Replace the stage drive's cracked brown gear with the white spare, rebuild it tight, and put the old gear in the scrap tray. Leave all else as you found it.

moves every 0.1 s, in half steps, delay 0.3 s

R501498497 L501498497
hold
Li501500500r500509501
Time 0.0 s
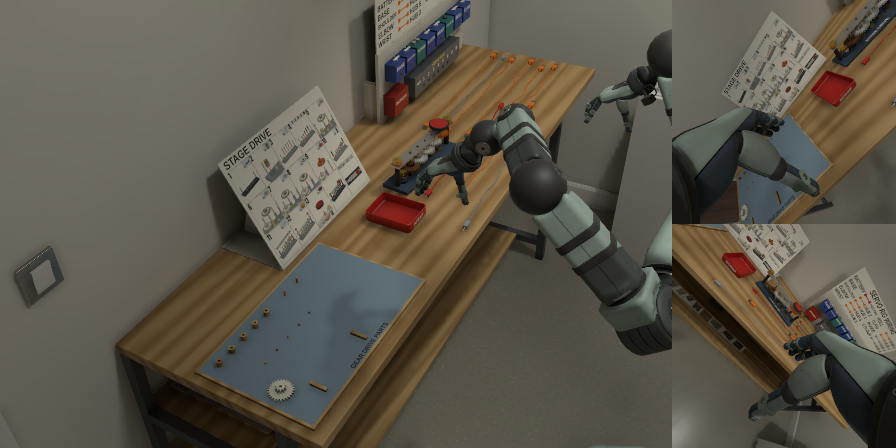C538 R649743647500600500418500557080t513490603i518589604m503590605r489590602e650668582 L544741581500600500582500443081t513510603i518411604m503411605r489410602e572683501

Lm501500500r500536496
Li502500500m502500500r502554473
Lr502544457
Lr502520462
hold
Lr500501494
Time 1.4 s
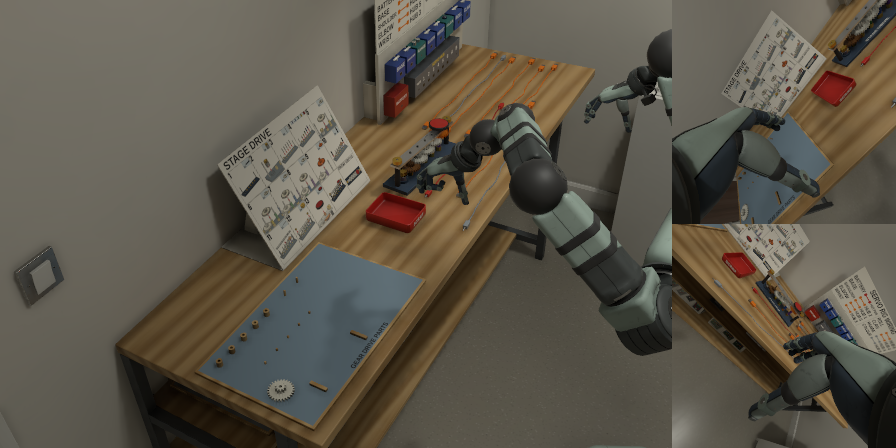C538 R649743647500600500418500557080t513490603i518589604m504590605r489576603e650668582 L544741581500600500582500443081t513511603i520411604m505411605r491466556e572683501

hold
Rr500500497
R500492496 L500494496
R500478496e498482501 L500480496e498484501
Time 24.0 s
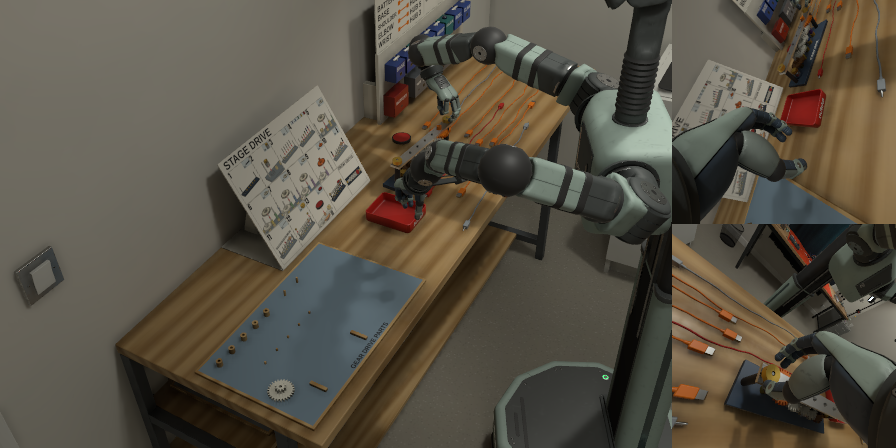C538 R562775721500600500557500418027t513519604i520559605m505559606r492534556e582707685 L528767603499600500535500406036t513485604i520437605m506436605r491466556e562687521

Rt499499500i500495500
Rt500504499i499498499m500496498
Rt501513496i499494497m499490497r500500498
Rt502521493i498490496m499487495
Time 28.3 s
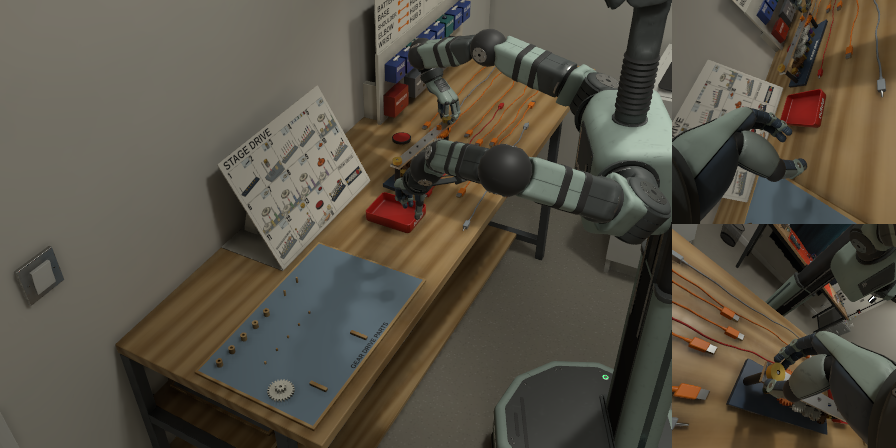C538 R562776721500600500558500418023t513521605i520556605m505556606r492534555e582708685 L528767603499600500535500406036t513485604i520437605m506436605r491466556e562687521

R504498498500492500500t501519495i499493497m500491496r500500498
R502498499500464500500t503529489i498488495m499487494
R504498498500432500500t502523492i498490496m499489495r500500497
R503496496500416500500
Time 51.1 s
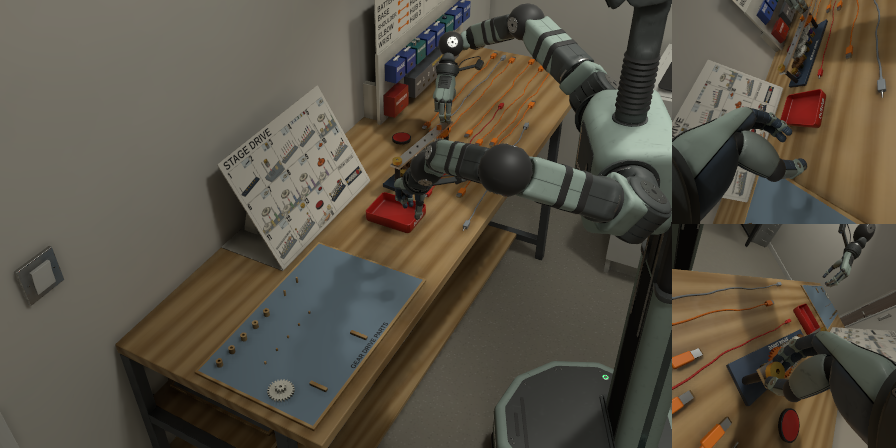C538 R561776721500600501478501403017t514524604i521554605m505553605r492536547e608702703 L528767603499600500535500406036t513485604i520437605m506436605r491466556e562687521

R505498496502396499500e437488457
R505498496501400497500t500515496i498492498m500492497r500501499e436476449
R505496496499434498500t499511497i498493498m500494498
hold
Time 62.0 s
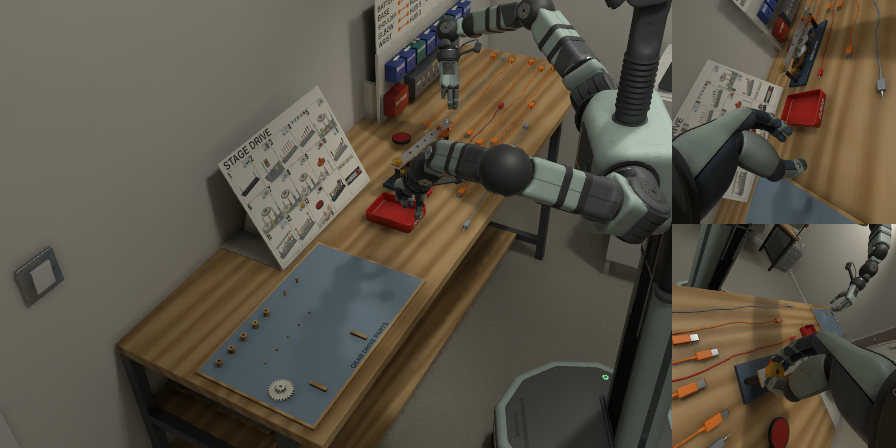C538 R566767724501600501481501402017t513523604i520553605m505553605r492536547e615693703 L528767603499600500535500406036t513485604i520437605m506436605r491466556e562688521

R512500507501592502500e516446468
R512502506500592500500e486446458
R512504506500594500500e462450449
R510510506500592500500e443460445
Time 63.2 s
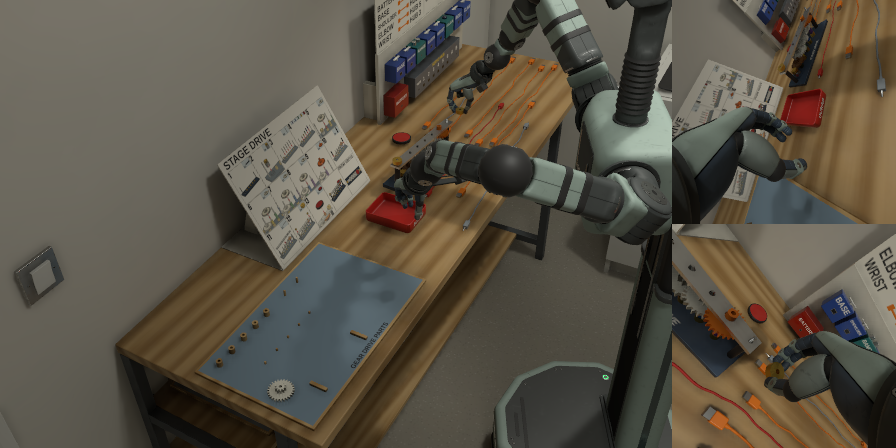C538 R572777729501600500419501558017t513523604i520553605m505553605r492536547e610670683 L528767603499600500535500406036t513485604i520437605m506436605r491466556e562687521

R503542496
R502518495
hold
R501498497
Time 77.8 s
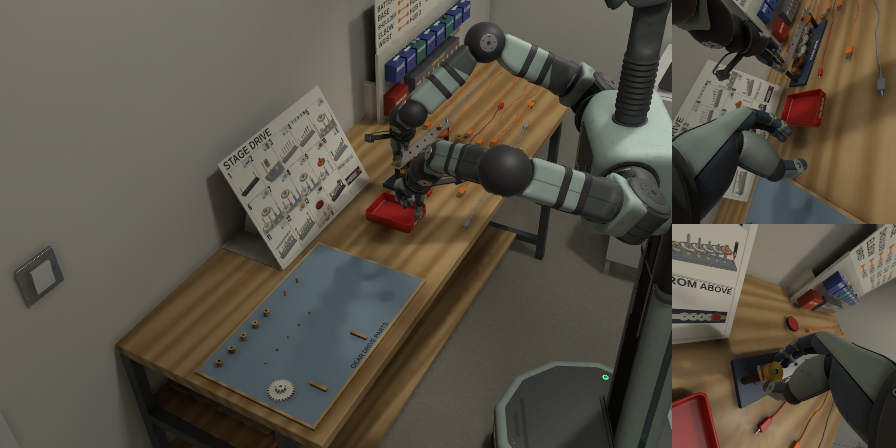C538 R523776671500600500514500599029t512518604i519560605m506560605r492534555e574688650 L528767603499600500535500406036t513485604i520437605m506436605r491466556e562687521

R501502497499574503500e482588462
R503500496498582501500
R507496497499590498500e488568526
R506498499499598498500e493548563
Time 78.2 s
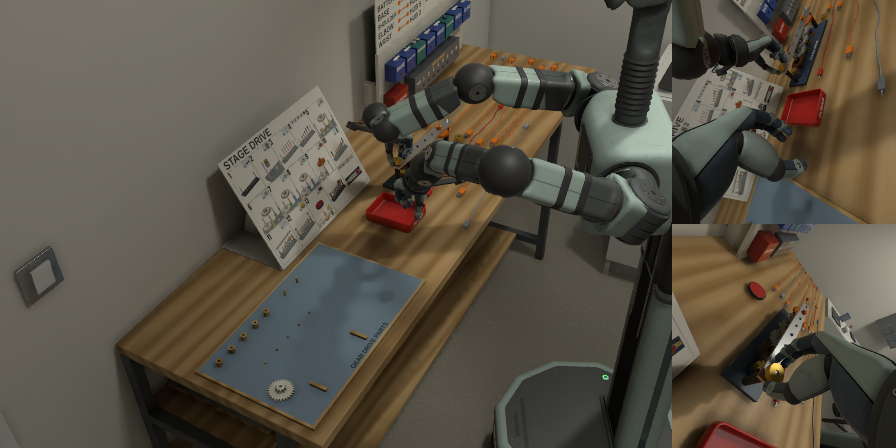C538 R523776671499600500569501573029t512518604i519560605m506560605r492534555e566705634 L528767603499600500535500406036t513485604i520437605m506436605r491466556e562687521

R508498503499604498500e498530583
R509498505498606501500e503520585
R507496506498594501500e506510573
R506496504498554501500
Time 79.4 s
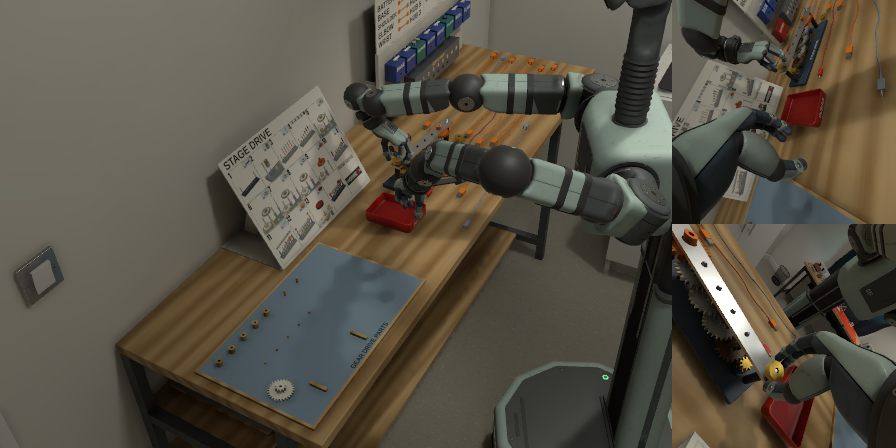C538 R522776671500600500592500460029t512518604i519560606m506560605r492534555e565720651 L528767603499600500535500406036t513485604i520437605m506436605r491466556e563687521

R505498497501498502500t500506500i500494500m500494500
R504498498499496503500t500504499i500498499m500498499
Rt501510497i499495498m499496498r500500499
R504500498500490500500t501517494i499492497m499493496r500500498
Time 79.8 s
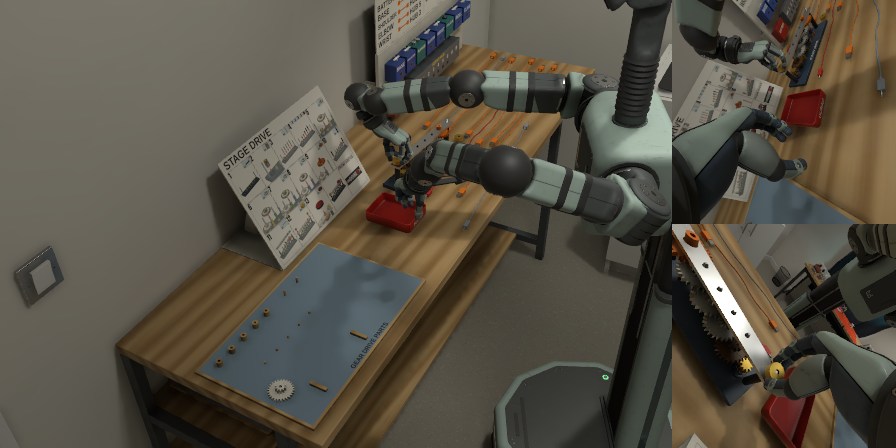C538 R523776671500600500592500461020t512522605i520555606m506555606r492534555e565718651 L528767603499600500535500406036t513485604i520437605m506436605r491466556e563688521

R504498498500456500500t502521493i499489497m499490496r500500497
R505498497500418500500
R505498497500398500500m500489496r500500498
R505498497500396500500t501519493i498489496m500490496r500500498
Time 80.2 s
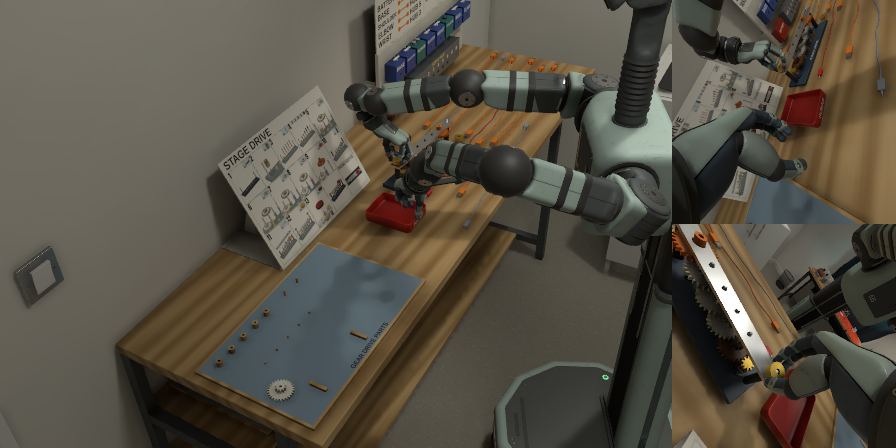C538 R523776671500600500595500468018t513524604i520554605m505555605r492534554e565717651 L528767603499600500535500406036t513485604i520437605m506436605r491466556e563688521

R505498497501396502500r500500498
R504498498501394502500
R504498498500394500500t500520493r500500498
R504498498500398500500
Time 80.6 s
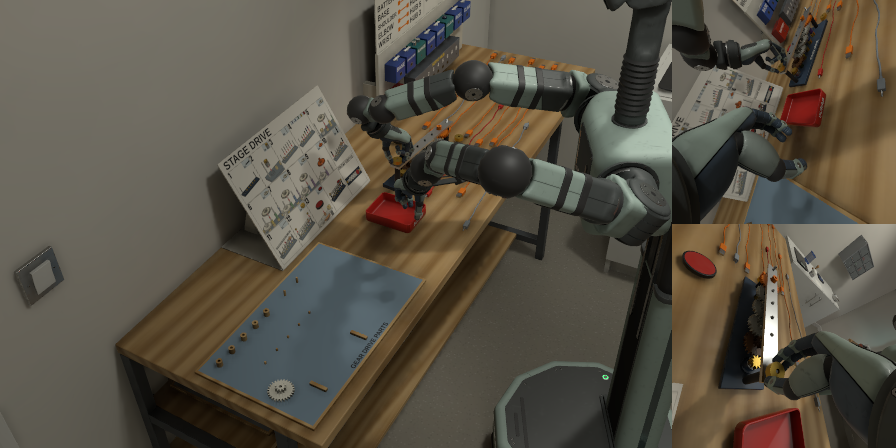C538 R523776671500600499591500540017t514524604i520553605m505554605r492534551e566705638 L528767603499600500535500406036t513485604i520437605m506436605r491466556e563688521

R504498498500424500500e524464462
R505498497500464500500t499520493r500501499
R504498498500490500500
hold
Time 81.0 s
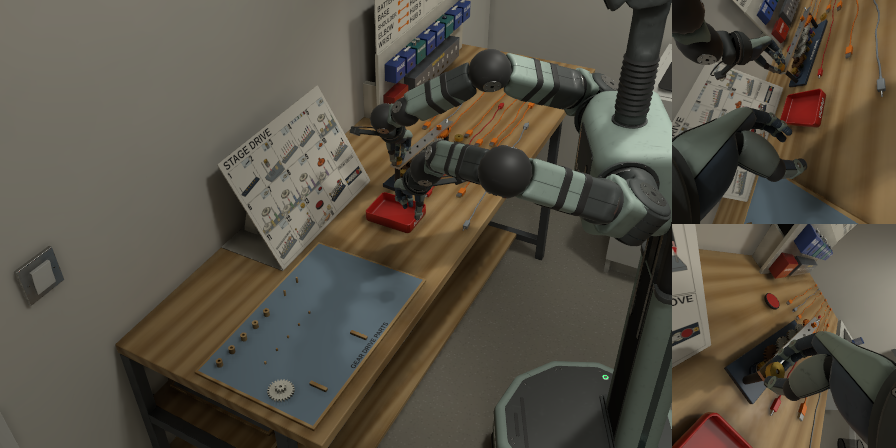C538 R523776671500600500539500592017t514524604i520553605m505554605r492534549e573692623 L528767603499600500535500406036t513485604i520437605m506436605r491466556e563688521

hold
Rr500501499
Re495500518
Re492498530
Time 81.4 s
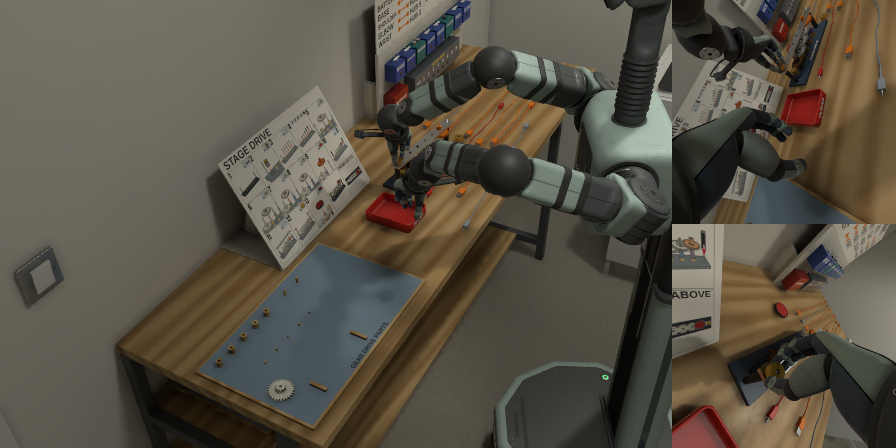C538 R523776671500600500530500595017t513524604i520553605m505554605r492535548e574689621 L528767603499600500535500406036t513485604i520437605m506436605r491466556e562687521

Re492500535
R504498498501500502500e490504536
Re491508537
Re489512538
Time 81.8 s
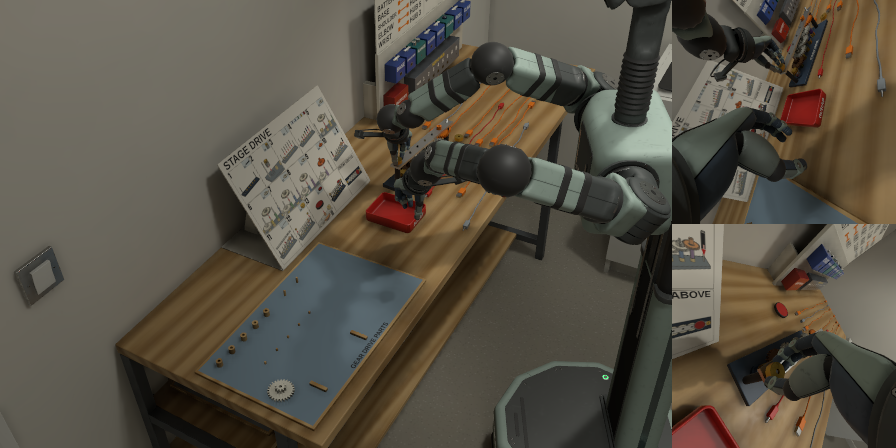C538 R523776671500600500530500595017t513524604i520553605m505554605r492535547e574688624 L528767603499600500535500406036t513485604i520437605m506436605r491466556e562687521

Re489516536
Re489518536
Rt499519493r499501500e487522537
R504496498500496500500e491516533
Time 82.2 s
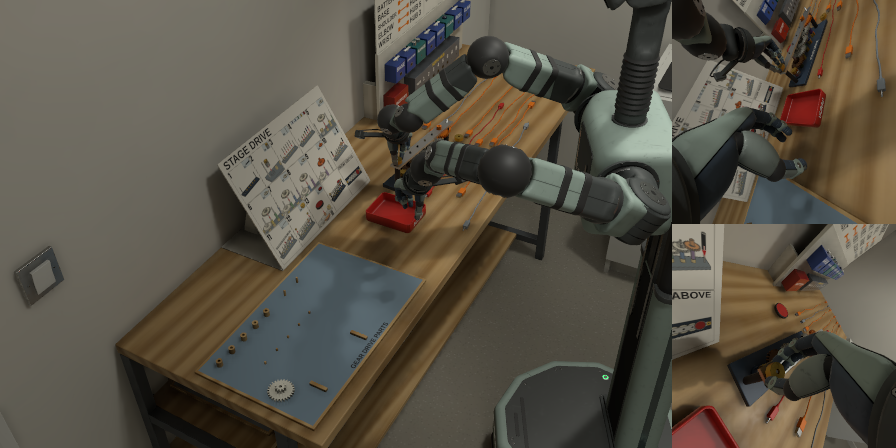C538 R523776671500600500530500596017t513524604i520553605m505554605r492535547e573688632 L528767603499600500535500406036t513485604i520437605m506436605r491466556e563687521

R504496500500484500500e500500522
R506496499503470501500
R506496499501458502500
R506496499500446500500
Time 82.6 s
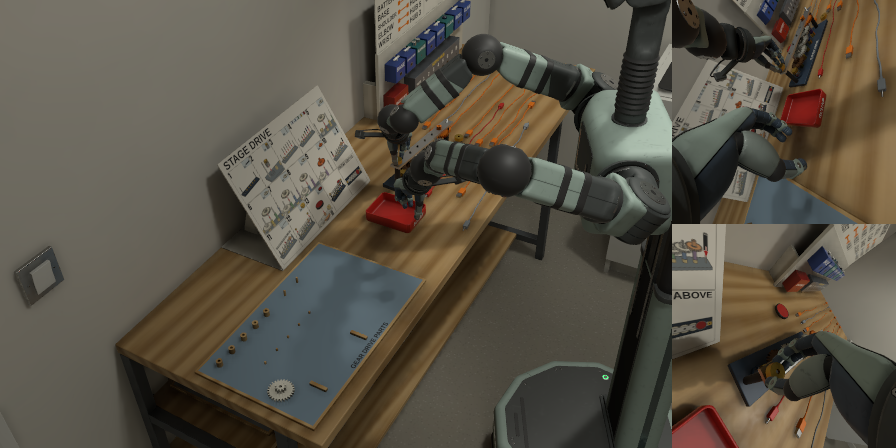C538 R523776671500600500527500596017t512524604i520553605m505554605r491536547e571691640 L528767603499600500535500406036t513485604i520437605m506436605r491466556e563687521

R504496500500422500500
R504496500500404500500
R506496499498396501500
R505496502498394501500
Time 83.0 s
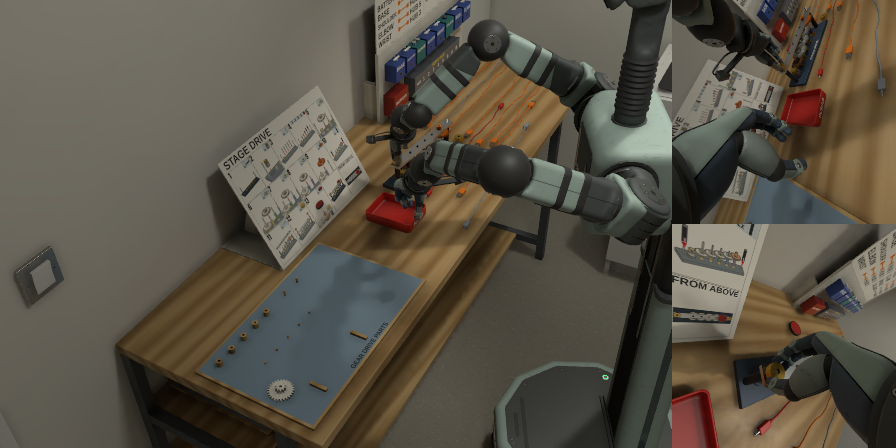C538 R523776671500600501492499600017t512524604i520553605m505554605r491536547e575684644 L528767603499600500535500406036t513485604i520437605m506436605r491466556e563687521

R505496502500396500500
R505496502500396500500
R505496502498396501500
R505496502498394501500
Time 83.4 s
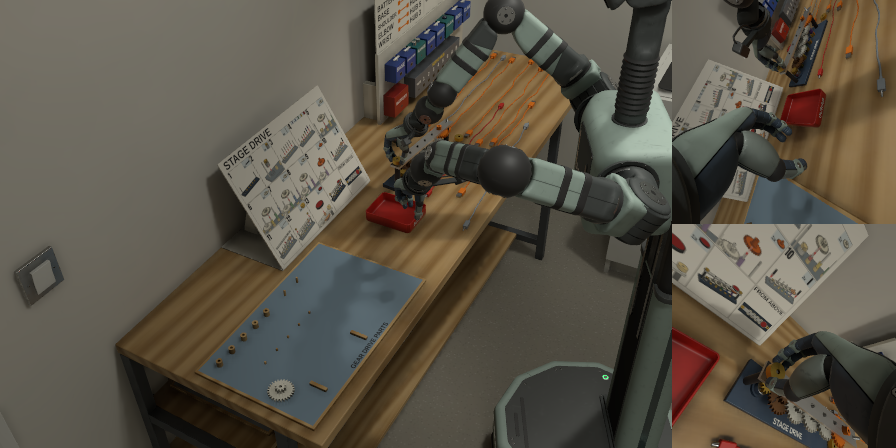C538 R523776671500600500424500565017t512524604i520553605m505554605r491536547e585674657 L528767603499600500535500406036t513485604i520437605m506436605r491466556e563687521

R504496500500394500500
R503496501500392500500
R503496501498392501500
R503496501498392501500
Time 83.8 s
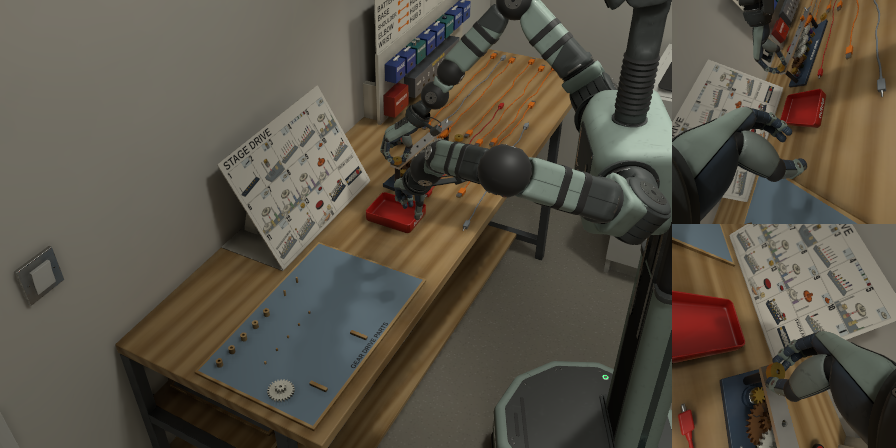C538 R523776671500600500400500494017t512524604i520553605m505554605r491536547e595674675 L528767603499600500535500406036t513485604i520437605m506436605r491466556e563687521

R503496501500392500500
R503496501500394500500
R502498499500394500500
R504498498500394500500
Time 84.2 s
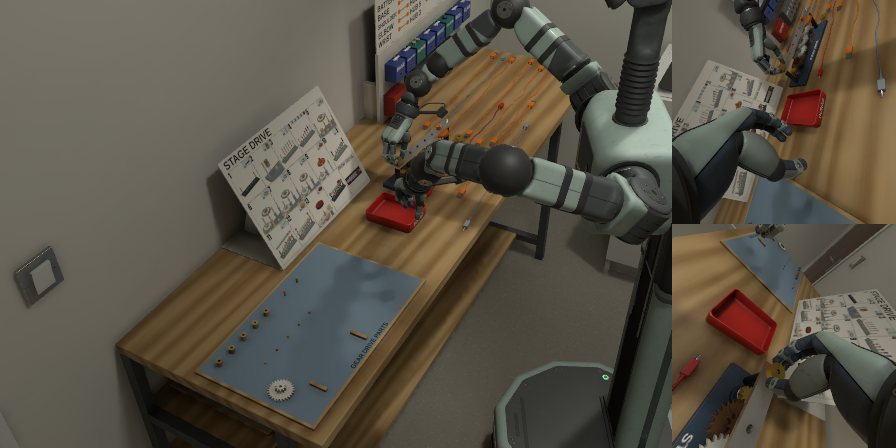C538 R523776671501600500434500425017t512524604i520553605m505554605r491536547e593683683 L528767603499600500535500406036t513485604i520437605m506436605r491466556e562687521

R504496498500394500500
R504498500500392500500e450598469
R504498500500392500500
R504498498502394499500
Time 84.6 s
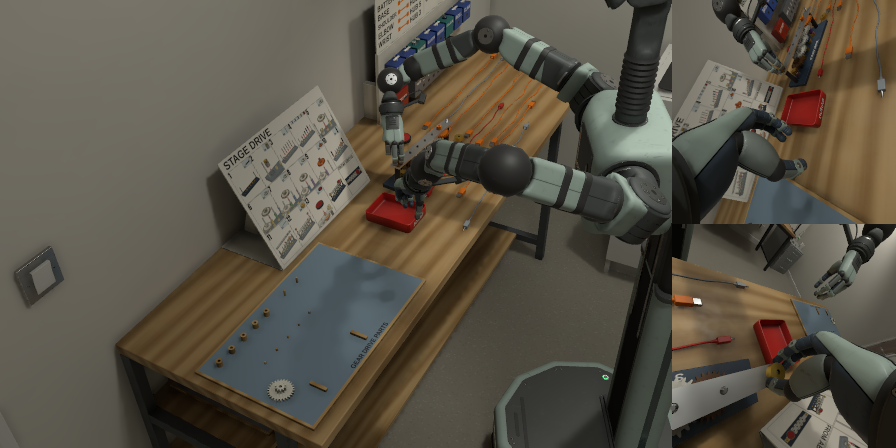C538 R523776671501600500506500400017t512524604i520553605m505554605r491536547e583698682 L528767603499600500535500406036t513485604i520437605m506436605r491466556e562687521

R504498498502394499500e456550430
R505498497500394500500t502519494m500489495e467510431
R505498497500392500500e474500437
R505496497502408499500e482494449
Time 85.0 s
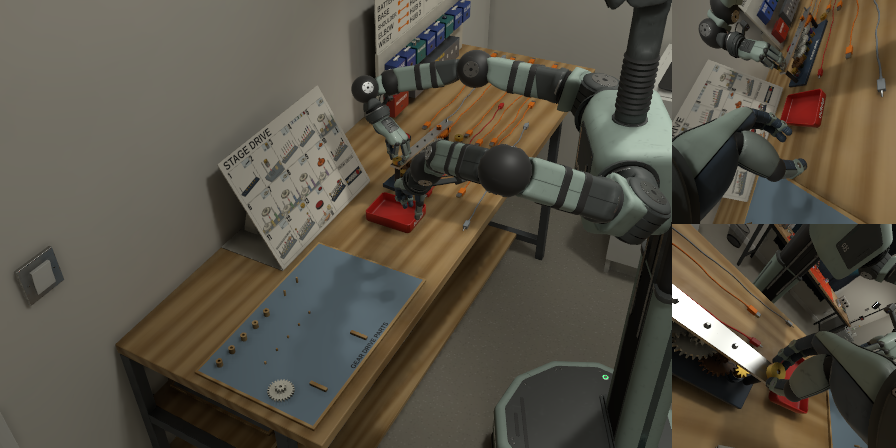C538 R523776671500600501575500434017t511524604i520553605m505555605r491536547e573716674 L528767603499600500535500406036t513485604i520437605m506436605r491466556e562687521

R505496497502444499500
hold
Rm500491497
hold
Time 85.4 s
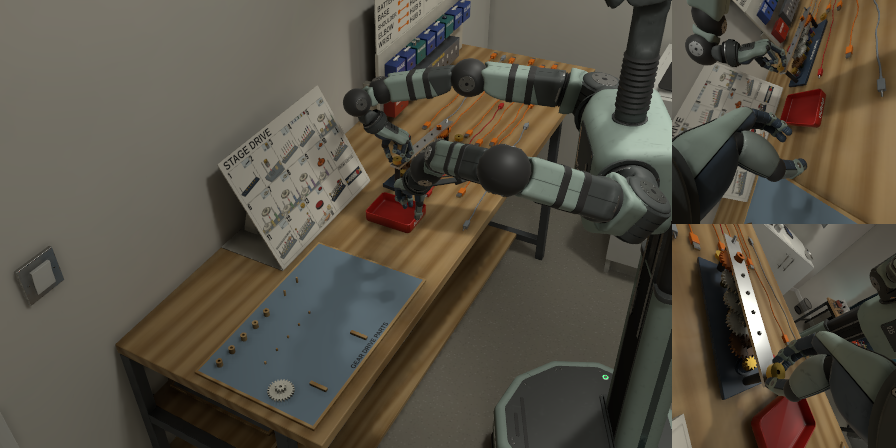C538 R523776671500600500600500498017t512523604i520552605m506554605r491536547e568715661 L528767603499600500535500406036t513485604i520437605m506436605r491466556e562687521

hold
hold
R508498498
hold
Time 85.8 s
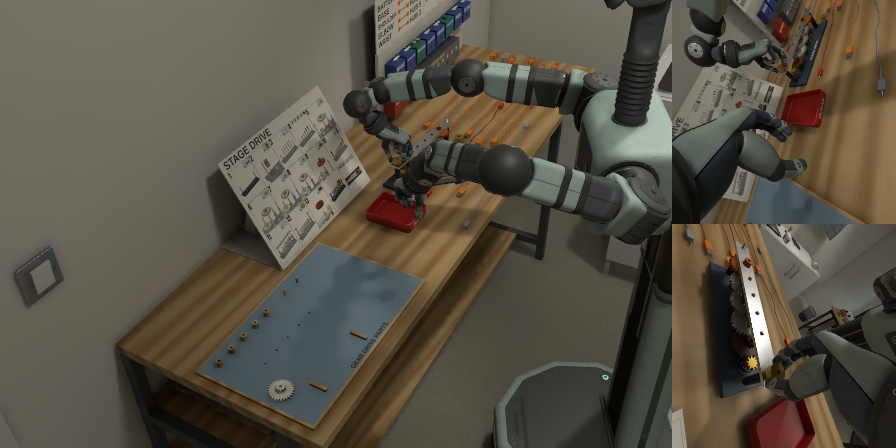C538 R523776671501600500600499501017t512523604i520552605m506554605r491536547e568715660 L528767603499600500535500406036t513485604i520437605m506436605r491466556e563687521

hold
Rt501514497i498494498m499494498
Rt500503500i500499500m500499500
R508496498500502500500t500499500i500501500m500501500
R507498497500510500500
R505498497501546502500i500501500m500501500
R504498498501584502500t500501499i500502500m500502500
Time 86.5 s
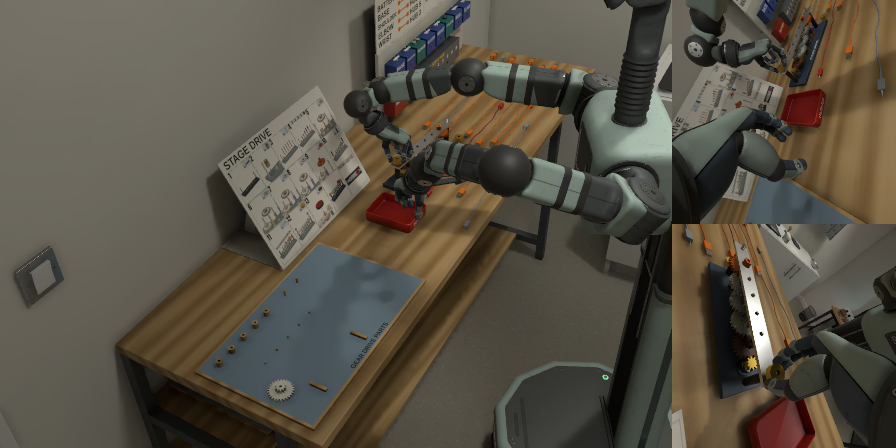C538 R523776671501600501600499501019t512522605i520552605m506554605r491536547e568714660 L528767603499600500535500406036t513485604i520437605m506436605r491466556e563687521

R504498500500602500500t500498499i500504500m500504500
R506498499499606498500t501496500i500506500m500506500r500499503
R506498499500604500500m500504500r501498505
R504496498500604500500t501499500m499502500r501498506
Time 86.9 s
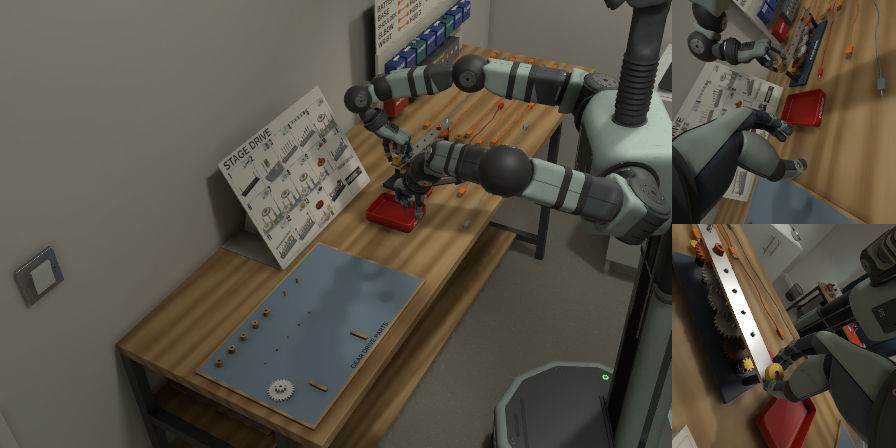C538 R523776671500600501595500469022t512520605i520554605m506556605r491536547e569713664 L528767603499600500535500406036t513485604i520437605m506436605r491466556e563687521

R504496498500604500500t500501500r500499505
R504496498500604500500
R503498496501604502500r500500502
R501498497501606502500t500501500
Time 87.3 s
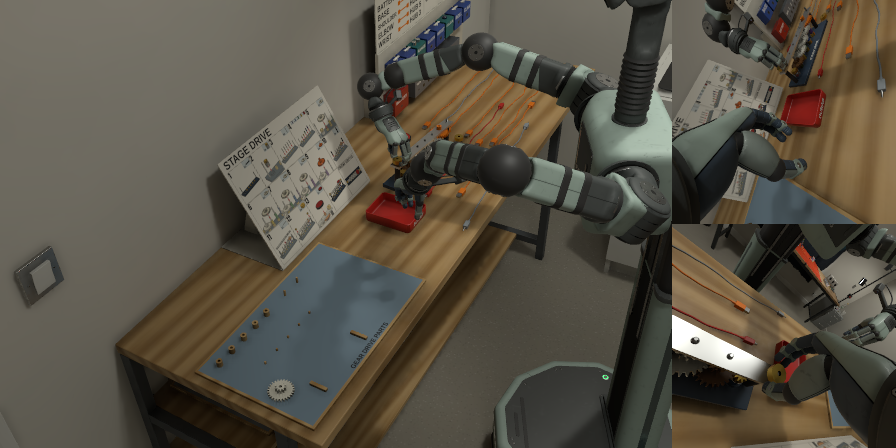C538 R524776671501600500545500410031t512517604i520560605m506560605r492534552e577704677 L528767603499600500535500406036t513485604i520437605m506436605r491466556e562687521

R502498499501604502500e569474547
R501496497500604500500
R503496496500602500500
R501498497501604502500
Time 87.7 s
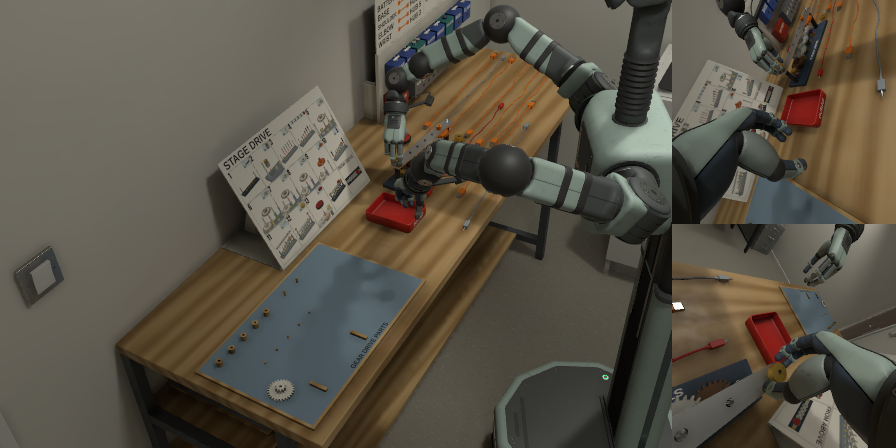C538 R524776671501600500468500405030t512518604i520560605m505560605r492534555e592693689 L528767603499600500535500406036t513485604i520437605m506436605r491466556e562687521

R502498499503606501500
R502498499503606501500m500499500e484478476
R501498497501604502500
R501498497500606500500i499500500
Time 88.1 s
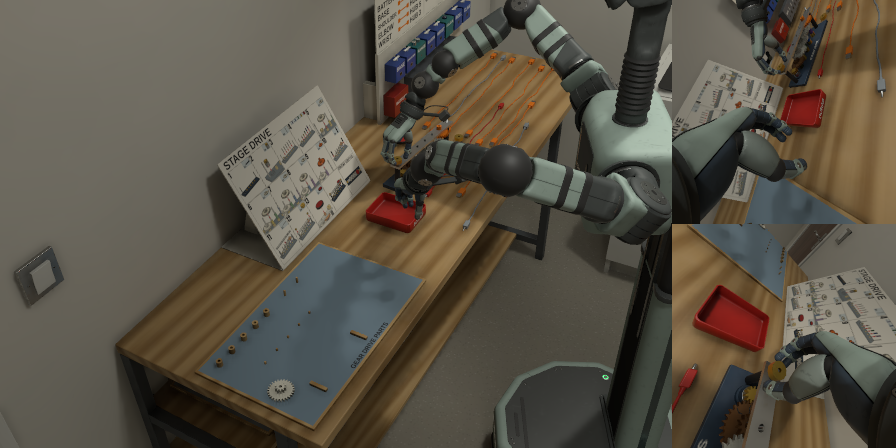C538 R524776671501600499411500455029t512518604i520560605m505561605r492534555e604689695 L528767603499600500535500406036t513485604i520437605m506436605r491466556e563687521

R500498500500604500500i499499500
R499498498501604502500
R501498497503606501500
R501500497502606499500
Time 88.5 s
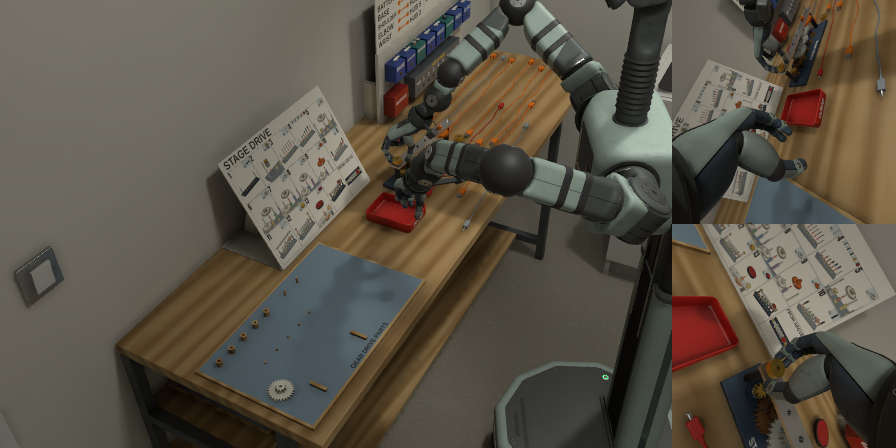C538 R524776671500600499405501532030t512518604i520561605m505560605r492534555e597683686 L528767603499600500535500406036t513485604i520437605m506436605r491466556e562687521

R503500496499608498500e434532399
R505502497500608500500e443532385
R504500498500606500500e452540381
R502498499500604500500e457560387
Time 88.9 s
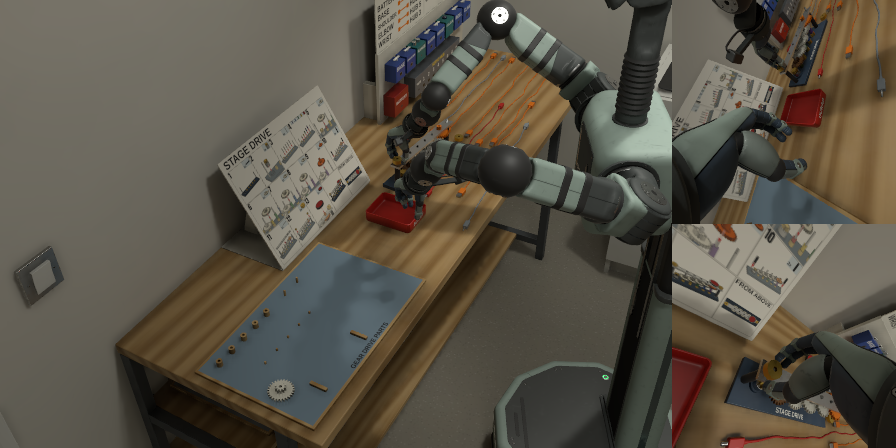C538 R524776671500600500455499589029t512518604i520560605m505560605r492534555e581683665 L528767603499600500535500406036t513485604i520437605m506436605r491466556e562687521

R501496497500594500500
R501498497500580500500e465598437
R502502499498578501500e472596447
R501500497499580503500e485578474
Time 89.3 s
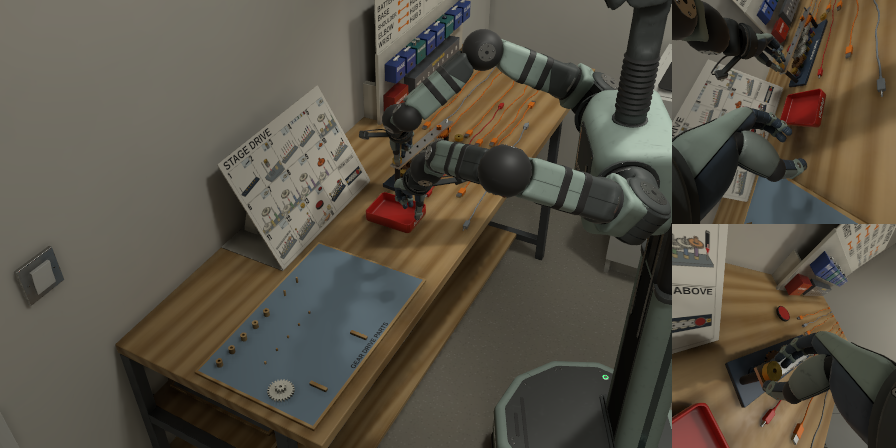C538 R524776671500600500533500595029t512518604i520560605m505560605r492534555e571692642 L528767603499600500535500406036t513485604i520437605m506436605r491466556e562687521

R505498496500584500500e487566506
R508496498499594498500e490556545
R508498503499600498500e495538573
R507498506499604498500e498528585
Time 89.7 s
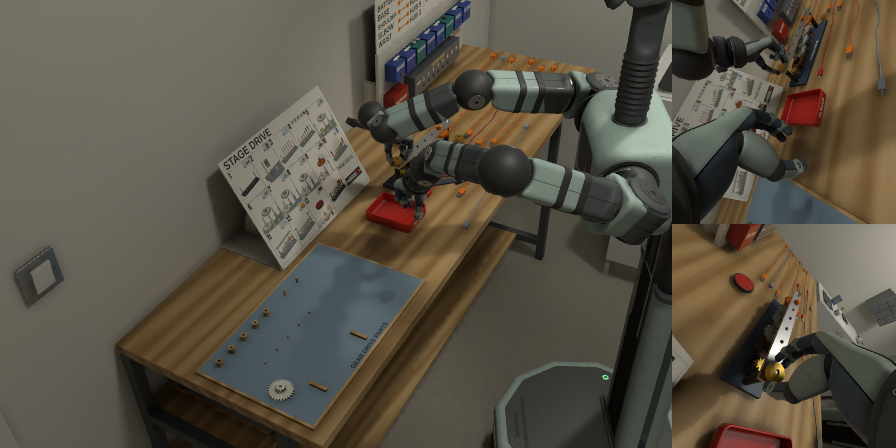C538 R523776671499600500580501560029t512518604i520560605m505560605r492534555e565709632 L528767603499600500535500406036t513485604i520437605m506436605r491466556e562687521

R507498506498604501500e504522582
R506496504498572501500e504514556
R505496502498532501500
hold
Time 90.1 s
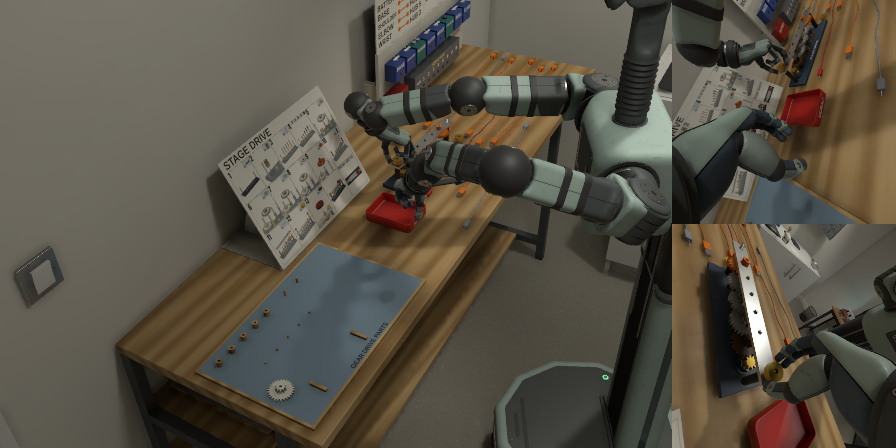C538 R523776670501600501600500491029t512518604i520560605m505560605r492534555e564717644 L528767603499600500535500406036t513485604i520437605m506436605r491466556e563687521

hold
R505498497500498500500m500499500
R506498499t500504500i500496500m500495500e500498500
R506498499500498500500t500505500m500495500e501494502
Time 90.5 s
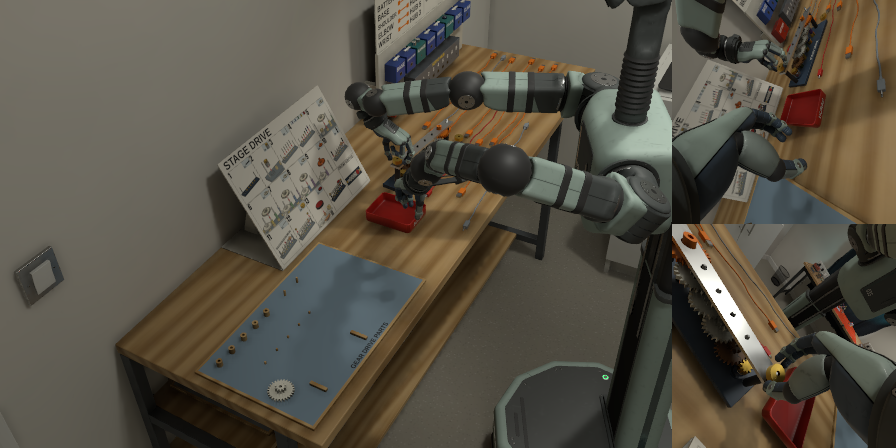C538 R523776671501600501592500460029t512518604i520560605m505560605r492534555e565718651 L528767603499600500535500406036t513485604i520437605m506436605r491466556e562687521

R506498499500498500500i500495500m500495500e502492504
R505498497500498500500t501499500i500495500m500494500e501500502
Ri500495500m500494500e500506500
R505498497500496500500i500495500m500500499
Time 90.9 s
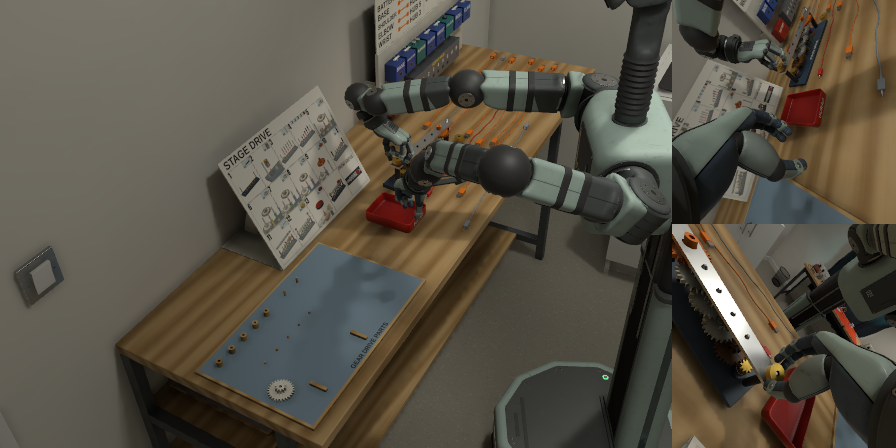C538 R523776671501600501592500461024t512520604i520557605m505557606r492534555e565717651 L528767603499600500535500406036t513485604i520437605m506436605r491466556e562687521

R504498500500490500500t500506499i500499499m500497498
R504500500499454503500t501515497i499496498m500494497r500500498
R504498498499416503500t501517496i499495498m500492497
R505498496500400500500t501514496r500500498
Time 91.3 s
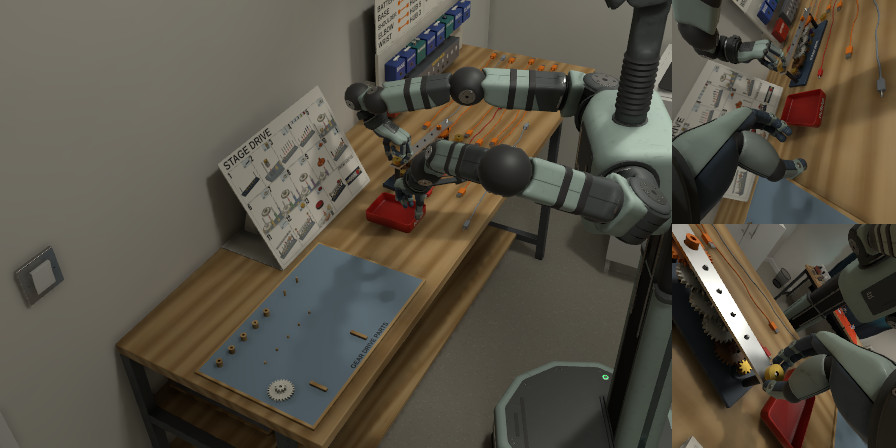C538 R524775671501600501593499462022t513519605i520553606m505553606r492534555e565716651 L528766603499600500535500406036t513485604i520437605m506436605r491466556e562687521

R505498497500398500500t499514496i499494498r500500498
R505498497500396500500t498516496i499493498m500492497r500500498
R505498497500394500500t497518495i499492498m500491497r500500498
R505496497500394500500t498520494i499491497m499490496r500500498
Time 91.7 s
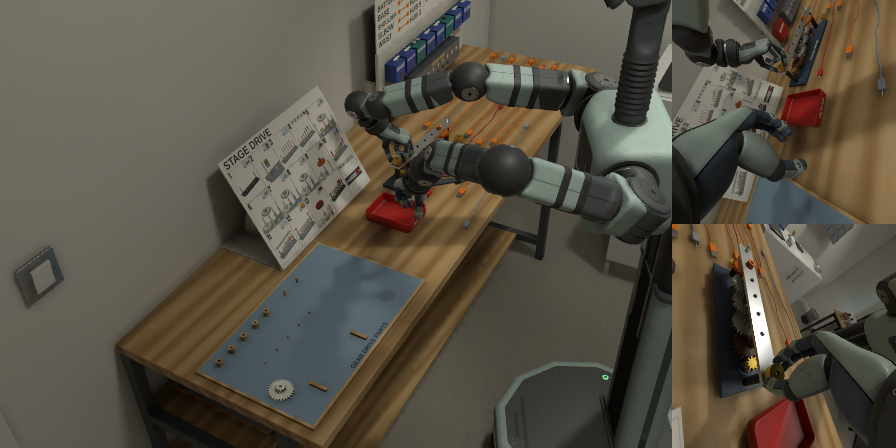C538 R523776671500600500599500514018t515522604i520553605m505553605r492534553e566707642 L528767603499600500535500406036t513485604i520437605m506436605r491466556e562687521

R505498497500410500500t497519494r500500498
R505498497500450500500r500500498e514480478
R505498497500482500500m500491496r500501498e502492510
R505498497e494500525
